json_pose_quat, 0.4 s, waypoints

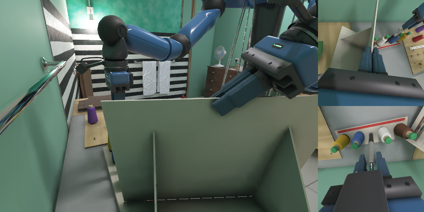R 712 -175 252, 0 -1 -100, 34 94 -1, 27. L 710 133 353, 41 -60 -69, -70 -69 18, 7. Base. Camera 967 227 443, -69 -63 -36, -68 73 2
{"right": {"position": [0.712, -0.175, 0.252], "rotation": [0.001, 0.175, 0.985, -0.004], "gripper": 0.027}, "left": {"position": [0.710, 0.133, 0.353], "rotation": [0.228, 0.860, -0.322, 0.324], "gripper": 0.007}, "base": [0.000, 0.000, 0.000]}

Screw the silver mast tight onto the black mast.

{"right": {"rotation": [0.001, 0.131, 0.991, -0.004]}, "left": {"position": [0.710, 0.133, 0.354], "gripper": 0.000}}
